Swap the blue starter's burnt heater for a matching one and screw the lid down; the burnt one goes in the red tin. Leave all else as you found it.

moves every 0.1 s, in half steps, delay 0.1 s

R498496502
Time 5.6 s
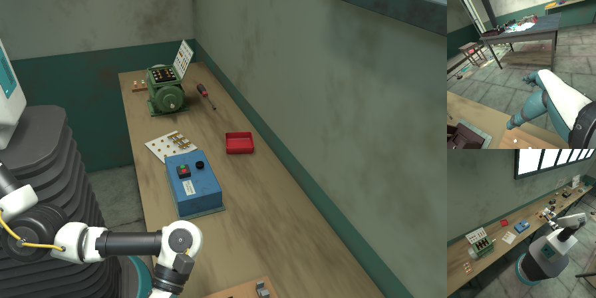C537 R470653294530565430408501461096t515488623i521606624m504606625r487607622l472604602e403629353

R498490502
R498476502e502480498
R498460502e502462500
R498448502e502448500
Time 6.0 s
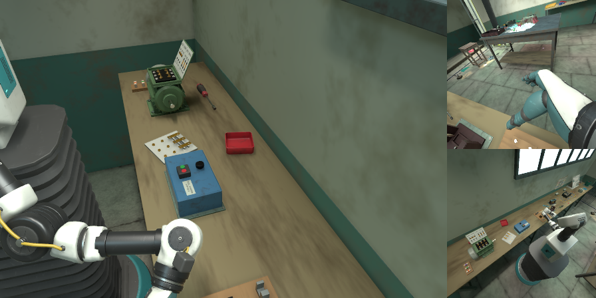C537 R470650294530565430408501461096t515488623i521606624m504606625r487607622l472604602e403628352

R498458502e502452502
R498474502e500468502
hold
hold
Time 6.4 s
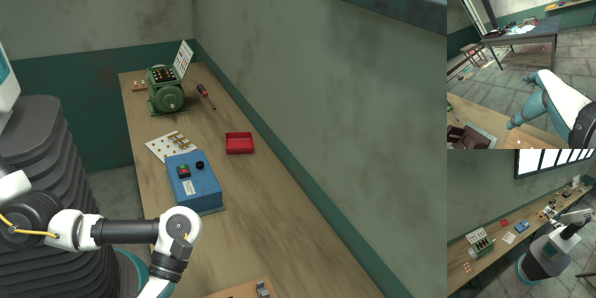C537 R470643294530565430408501461096t515488623i521606624m504606625r487607622l472604602e403619353

R498500502
hold
hold
B500501501
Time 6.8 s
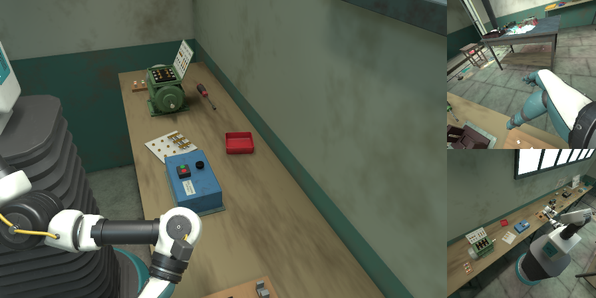C537 R470643294530565430408501461096t515488623i521606624m504606625r487607622l472604602e403619353

B498507510
B495518527
B490531545
B487540558
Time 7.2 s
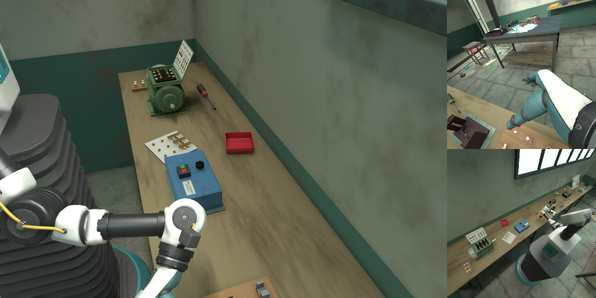C537 R475644303533565432410501457096t515488623i521606624m504606625r487607622l472604602e403619357

B486544564
B486543563
B488537554
B492526538
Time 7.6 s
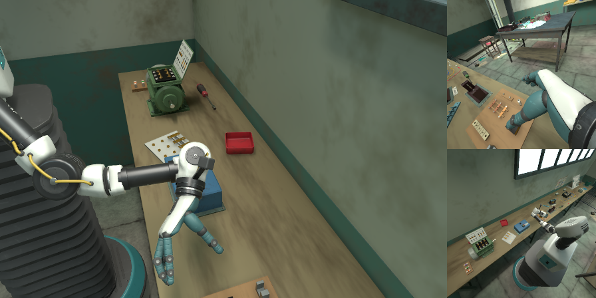C537 R484643346545565438419501442096t515488623i521606624m504606625r487607622l472604602e405619384

B496513519
hold
hold
hold
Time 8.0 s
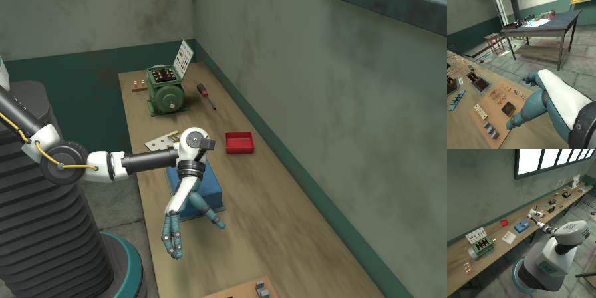C537 R485643356548565441422501438096t515488623i521606624m504606625r487607622l472604602e405619394

hold
hold
hold
hold
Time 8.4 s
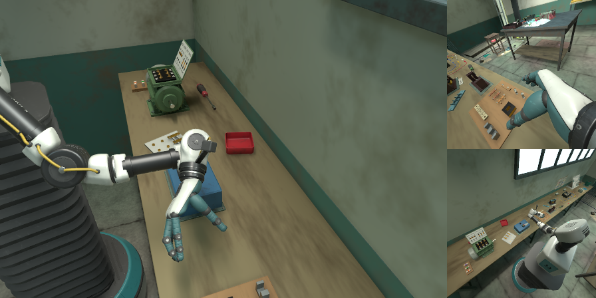C537 R485643356548565441422501438096t515488623i521606624m504606625r487607622l472604602e404619394

hold
hold
hold
hold
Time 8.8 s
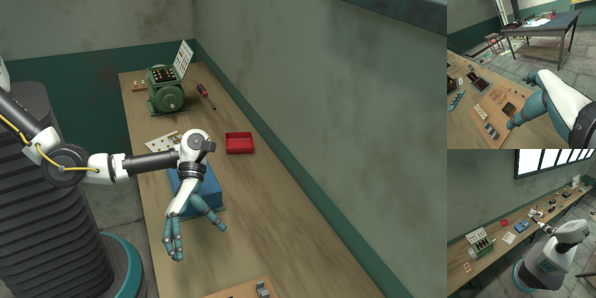C537 R486643356548565441422501438096t515488623i521606624m504606625r487607622l472604602e404619394

Ri501500500r500495501
Rm501500500r500472499l501485506
Ri502500500m502500500r501440477l505454502
Rr502443452l507438477
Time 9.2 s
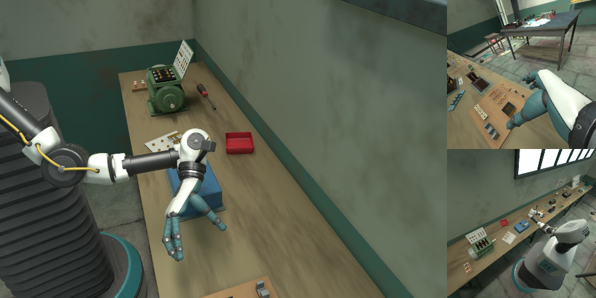C537 R485643356548565441422501438096t515488623i522605624m505606625r487586622l473594607e404619394

Rr505469448l506455454
Rr502494470l504484459
Rr500499493l500499480
Rr500500498l501500496
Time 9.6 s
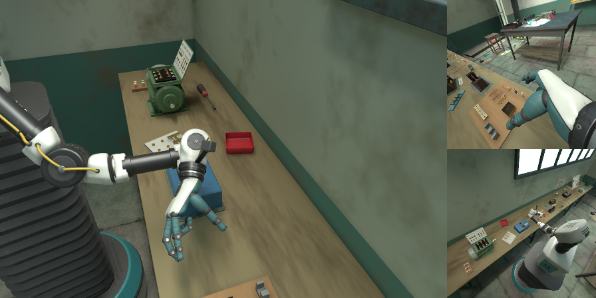C537 R485643356548565441422501438096t515488623i523606624m506606625r490540568l478539563e404619394

R496496504500498500500t500509501i500488501m500491500r500500498l501500497
R495496514498492502500t500512501i500485501m500488500
R493496526494484506500t500514501i501487500m500488500
R490494538491474510500t500512500i501489500m500488500
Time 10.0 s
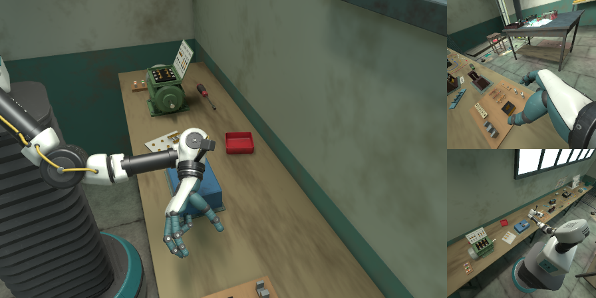C537 R485643358549565442424499435081t515498624i523592625m506596625r490540567l479539560e404620394

R488494545489468511500t500512500i500488500m500488500
R487494551489464513500t500512500i500488500m500488500
R487494553489462513500t500511500i500495500m500489500
R487494553489462513500t500503500i500496500m501495500
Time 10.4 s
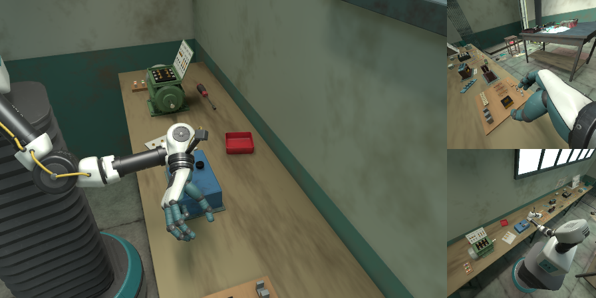C537 R484643367556566449441489420052t515513624i524578625m506581625r490540567l479539559e397625395

R487494551487462513500t500502500m501496500
R489494552487464513500t500501500r500500499
R489494552489464511500t501513498i499493499m500493498r500500498l500501499
R489496554489462511500t500503500i500498500m500498500r500501500l500501500
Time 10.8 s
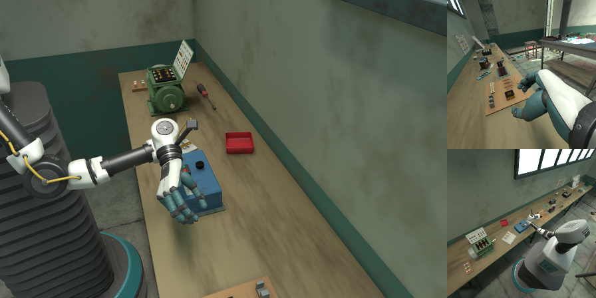C537 R482642378561568459465477409044t515517624i524575625m507576625r490540566l479539559e388630396

R489494554489462513500t500499500i500502500m500501500l500500501
R489494554489462513500r500500501
R489494554489462513500
R489496554487462513500
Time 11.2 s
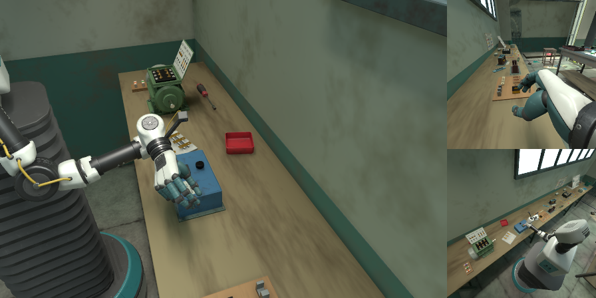C537 R480642389564571471492468405042t515519624i524576625m507575625r490540566l479539560e381633397

R491494552487464511500
R491494554489462511500
R489494552489462513500
R489494554489462513500
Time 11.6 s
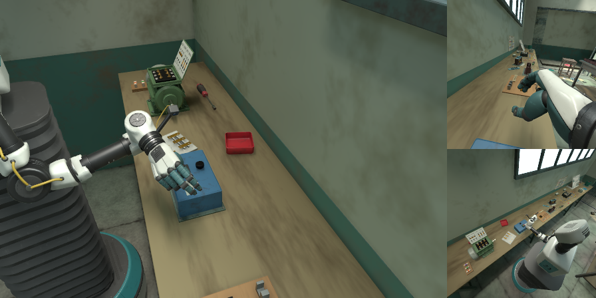C537 R479641399563575481519461410042t515518624i524576625m507575625r490540566l479539560e374636399

R491494554489464513500
R491494554489462513500
R491494554489462513500
R491494554489462513500
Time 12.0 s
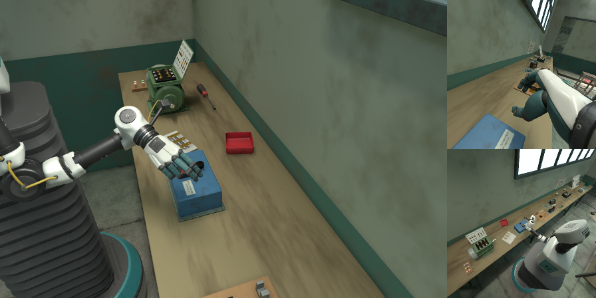C537 R477641410559580491545458422042t515518624i524576625m507576625r490540566l479539560e368637402

R493494554489462511500
R493494556489462513500
R491494556489462513500
R491492556489462513500
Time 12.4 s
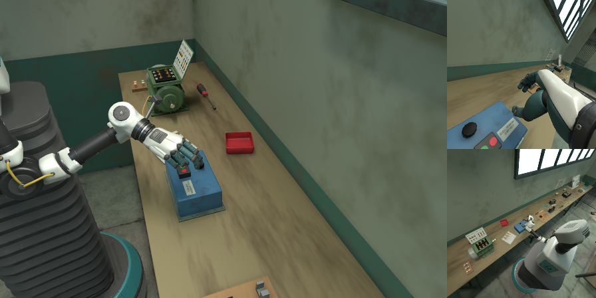C537 R475641421552585500568458440042t515518624i523576625m507576625r490540566l479539560e365638405

R493494554489464513500
R493494554489462513500
R493494554489462513500
R493494554489464511500
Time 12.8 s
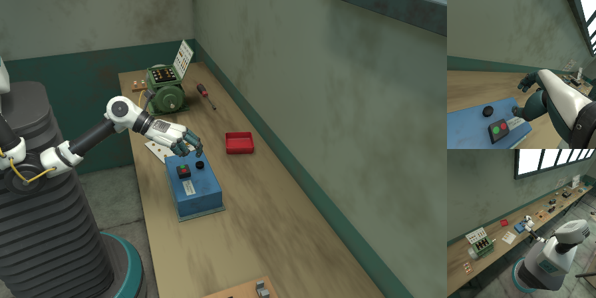C537 R474640432543590505584462463042t515518624i524576625m507576625r490540566l479539560e364639410

R493494550489468511500
R494494540491474510500
R495496526496482506500
R497498512498490502500
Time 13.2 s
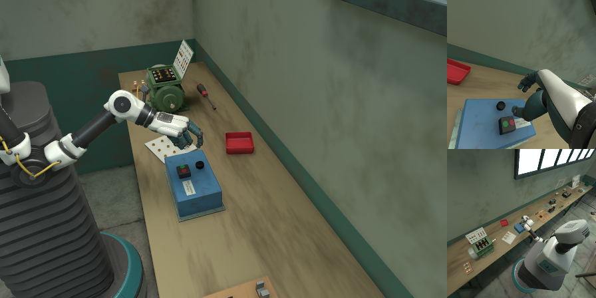C537 R473640441535593508593466483042t515518624i524576625m507576625r490540566l479539560e366639416

R498498504
hold
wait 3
R498496502
R498496504
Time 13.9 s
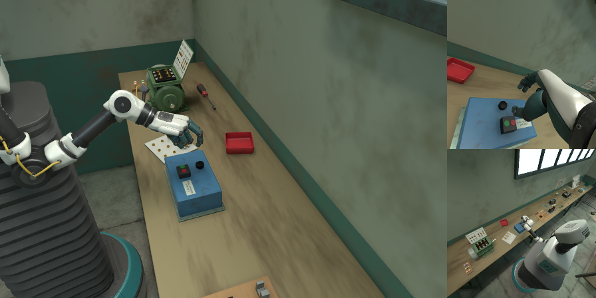C537 R472640442535593508593467486042t515518624i524576625m507576625r490540566l479539560e366639416

hold
R498496502
hold
hold
R502500502500506504500t500503500i500497500m500497500
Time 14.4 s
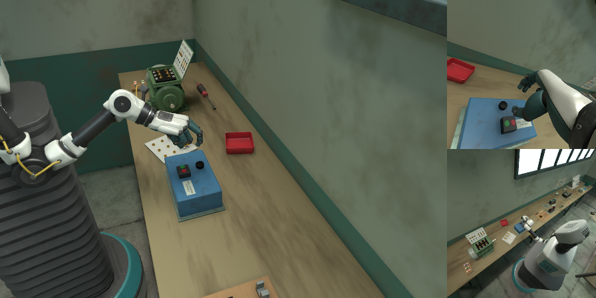C537 R472639442535593508593467486042t515518624i523576625m507576625r490540566l479539560e366639416

R504506504502512508500t500509499i500496500r500500499l500500499
R508512506501520512500t500502500i500497500
R510518507501526514500t501511498i500495499m499495499r500500498l500500499
R512520507501530518500t500497500i501500500m499500500r499500500l500500501
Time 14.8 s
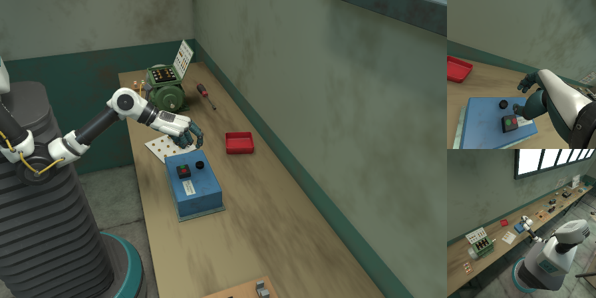C537 R473641442531595507593471479034t515524624i523572625m507573625r490540566l479539559e368638420

R512522507501532518500t500496501i500501501m500501501r500500501l500500501
R512522507501534518500t499494501i500502501r500500501
R512522507501534518500
R512520507501532520500
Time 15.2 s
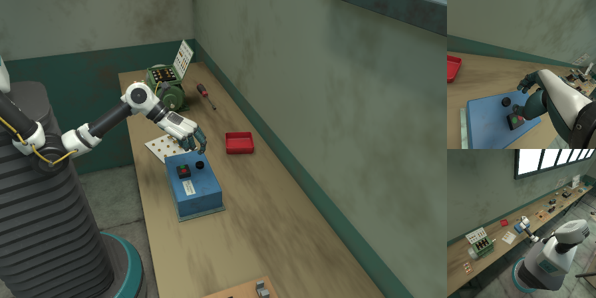C537 R475646443520598502589483458036t515522624i524572626m506573626r490540566l478539560e374636427

R512522507501532520500
R510522505501532518500
R508524502499530516500
R506530502499524512500
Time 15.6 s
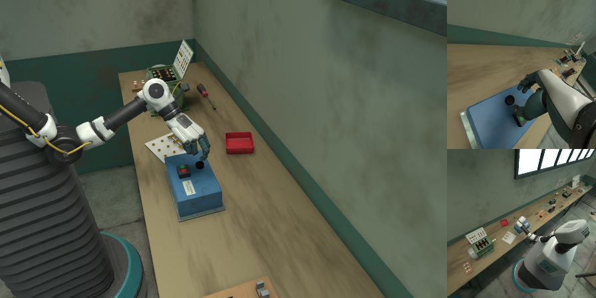C537 R477651444507600500579495439036t515521624i524572626m506573626r490540566l478539560e383632433

R506534502500514508500
R502532502502506504500
R500526502
R498522502500500500500
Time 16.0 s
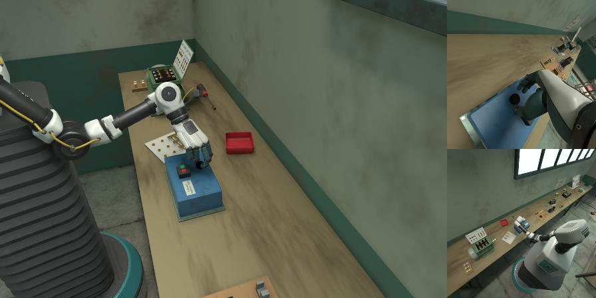C537 R479658444500600500571500430036t515521624i524572626m506573626r490540566l478539560e387629435

R498518500
R498510500
hold
hold
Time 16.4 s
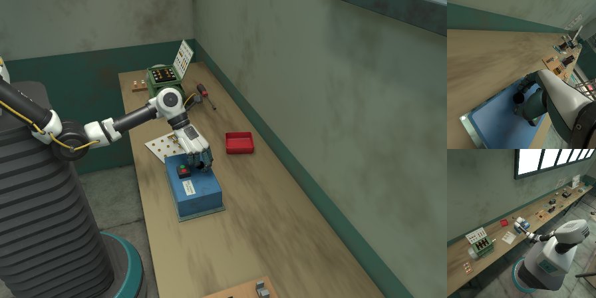C537 R479663444500600500571500430036t515521624i524572626m506573626r490540566l478539560e387630434

hold
hold
hold
R496494500
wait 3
Rt500505500i500494499m500494499
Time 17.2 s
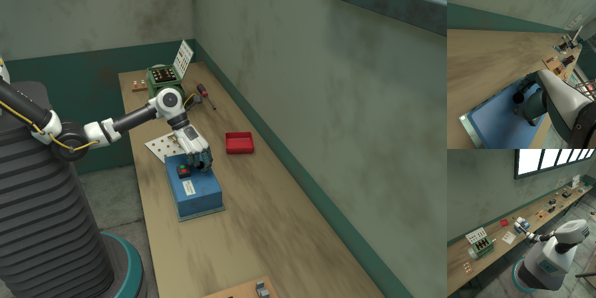C537 R479662444500600500571500430036t515521624i524572626m506573626r490540566l478539560e387630434

hold
Rt500505500i500494500m500494500
Rt500504500i500496500m500496500
Rt500499500i500496500m500495500
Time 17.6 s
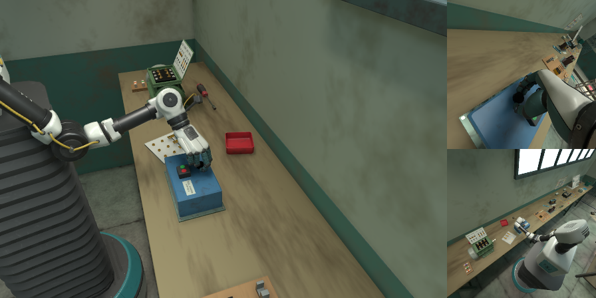C537 R479662444500600500571500430025t515525624i524566625m506566625r490540566l478539560e387630434

Ri500499500m500495500
Rm500495500
Rt501508499i499496499m500498499l501500499
Rt502519495i499491497m499493496r500500497l501500497
Rt502524493i498489497m499491495
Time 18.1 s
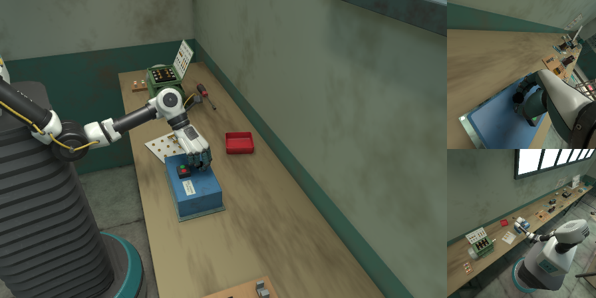C537 R479662444500600500571500430022t515526624i524564625m506562625r490540566l479539559e387630434

R498496502500498500500t502525492i498488496m499489495r500500497l501500497
R498496502500492500500r500500497l501500497
R498496502500484500500i498486496m500488495r500500497
R498496504500476500500t503524492m500489495r500500497l500500498
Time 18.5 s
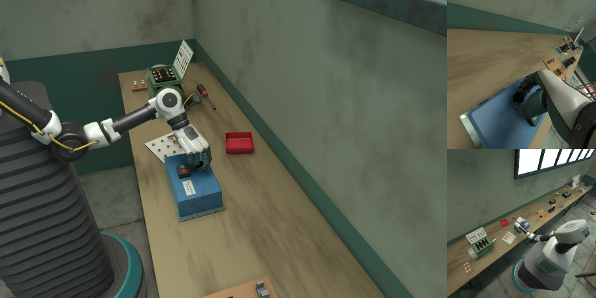C537 R479662444500600500574500432020t515528624i523564625m505561625r490540562l479539555e386630434

R498496504500466500500r500500497l500500498
R498496502500456498500t503526491i498486495m500488495l500501498
R498496502500450498500t503530489i498484494m500486494r500501498l500501498
R498496502500446500500t503528489m500487494
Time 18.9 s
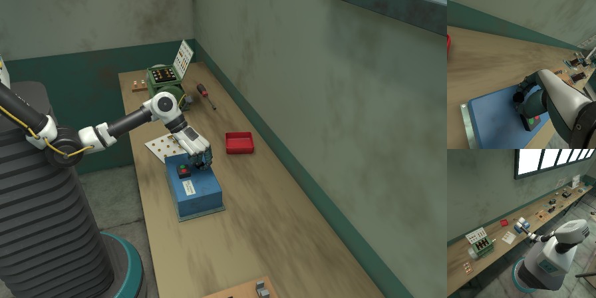C537 R479662444500600500588500453019t515528624i523564625m506561625r491540558l479540553e384632430

R498498502500434500500t503526491i498486495m500488495r499501499l500501499
R498498502500412500500t503524492r499501499
R496498502502394500500l500501499
R496498502500386502500t504526490m499487494r500501499l500501499
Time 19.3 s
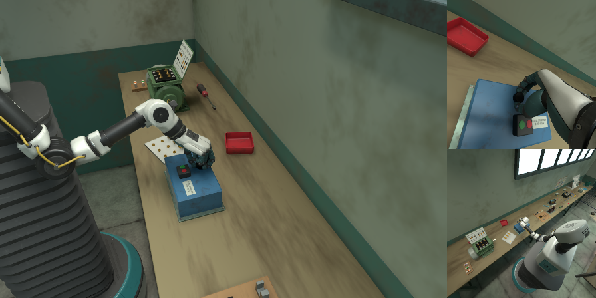C537 R479662444500600500600500503019t514528624i524564625m507562625r490541557l479541552e381634420

R496498502500386502500t504529488i498484494m499486493r500502499
R494498504500384500500t505533486i497482493m499484492
R494498502502384500500t505534486i497481493m499483492
R494498502502384502500
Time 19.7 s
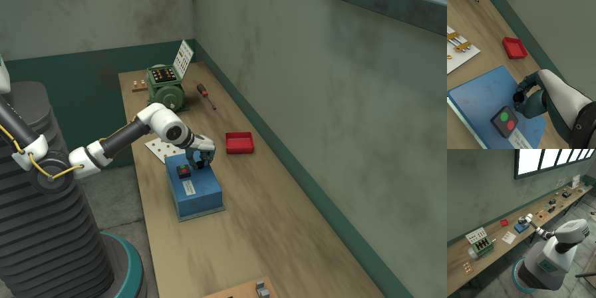C537 R479662444501600499568500573019t514528624i524563625m507562625r490543556l478542551e389631401

R494498500500384502500
R494498500500384502500
R494498500500388502500
R494498498500392502500
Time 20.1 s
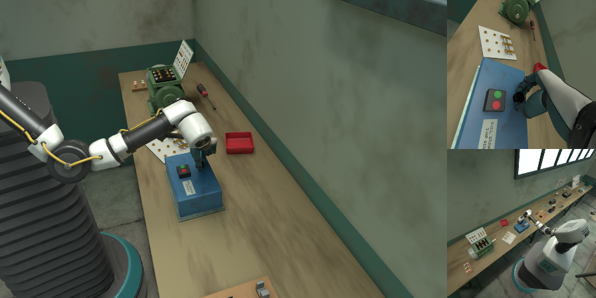C537 R479662445501600500496500600019t514528624i524563625m506562625r490543556l478542551e404621400

R494498498500402502500
R494496498498420502500t506531488i497483494m499485493
R494496498498442500500t506534485i497482493m499484492
R494496498500470500500
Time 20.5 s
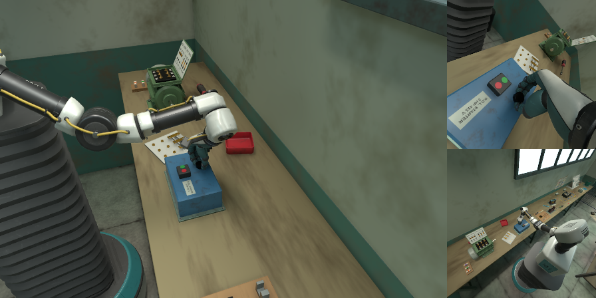C537 R479662445500600500439500579019t514528624i524563625m506562625r490543556l478542551e418608416

hold
Ri496482493
hold
R494496500500500500500
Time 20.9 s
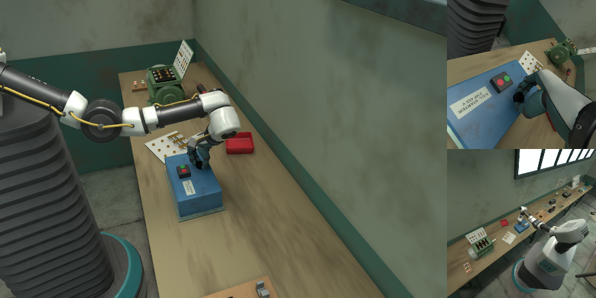C537 R479662445499600501432499573019t513529624i524563625m506562625r490543556l478542551e421605420

hold
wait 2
R496496500t507532487m499485493
R496496500498508498500t504517495i499491497m500492497
R496496498496518498500t500499500i500501500m501500500
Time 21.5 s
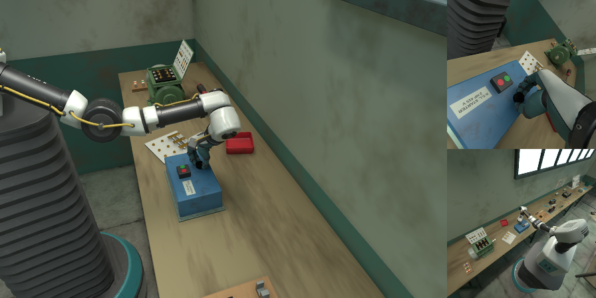C537 R479662445499600501432498573019t513528624i523563625m506562625r490543556l478542551e421604420

R496498498498536498500t500498500i500502500m500502500
R496498496498554500500t500496500i500504500m500504500
R498498496500578500500t501496500i500506500m500506500r500499502l500499502
R498498500500598498500t502497500m500506500r500499504l500499503
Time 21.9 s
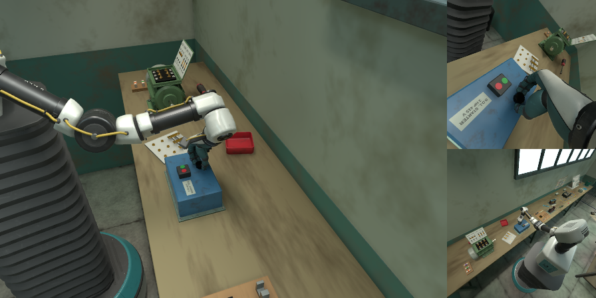C537 R479662444499600500453500588027t513524624i524567625m506566625r490543556l478542551e414613411

R498496502500612498500t502500500i500502500m500505500r500497505l501497504
R496494504500616498500m500502500r500499506l501499505
R496494504502616498500m500499500
R498494504502614498500r500500504l500500503
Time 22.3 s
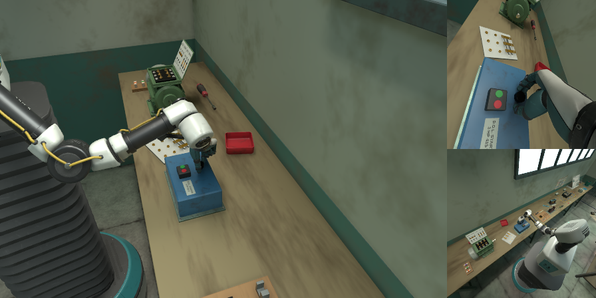C537 R479663444499600499517501599032t515523624i524570625m506571625r490540562l479539555e402622399

R498494504502614498500r500500502
R500494504500614498500r500500502l500500502
R498496504500614498500r500500501
R498496504500616498500
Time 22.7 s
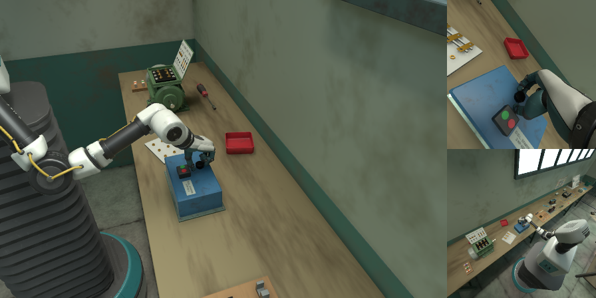C537 R479663444499600500581501559031t515524624i524570625m506570625r490541565l478539559e388631402

R498496502498616498500
R500494502498618498500
R500494502498620498500
R500494504498620498500
